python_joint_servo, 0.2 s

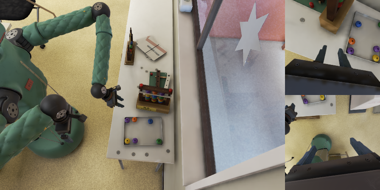R joints 7 118 21 128 129 -92 42, 470 -403 385, 0 0 -100, 0 -100 0, 110. L joints 104 14 -106 115 62 -81 107, 685 -144 87, 57 1 -82, 2 -100 0, 38. Torso joints 456. Base. Camera 731 -736 1221, 7 49 -87, 99 -10 3
right.servo_j([0.116, 2.064, 0.359, 2.233, 2.243, -1.608, 0.738])
right.gripper.move(0.110)
left.servo_j([1.817, 0.239, -1.854, 2.005, 1.087, -1.416, 1.876])
left.gripper.move(0.038)
torso.move(0.456)
base.move(0.000, 0.000, 0.000)

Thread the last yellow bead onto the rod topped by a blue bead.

right.servo_j([0.116, 2.063, 0.359, 2.234, 2.243, -1.607, 0.739])
left.servo_j([1.796, 0.121, -1.837, 1.896, 1.101, -1.439, 1.900])
